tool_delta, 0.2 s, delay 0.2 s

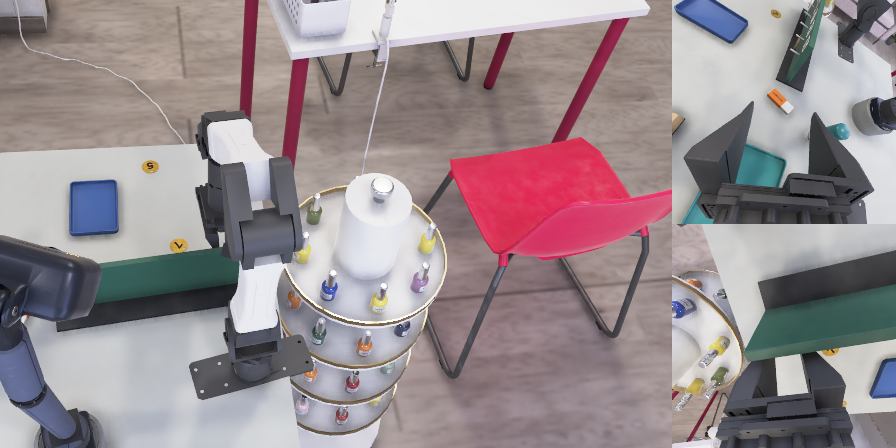R -34 1182 802, 1 100 -10, -97 -1 -25, 31. L -431 1145 688, 79 56 24, 40 -18 -90, 75. Camera 2046, 10 80 60, 99 -13 0

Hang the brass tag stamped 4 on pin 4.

R506500501500500500497 L500500500
